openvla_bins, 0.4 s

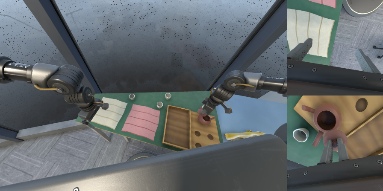R 418 111 671, -1 61 79, -68 57 -45, 14. L -260 125 551, 0 61 79, -30 76 -58, 110. Base. Camera 734, 0 -61 -79

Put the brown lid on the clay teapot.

156 143 127 128 128 128 18 128 128 128 128 128 128 255 128 128 128
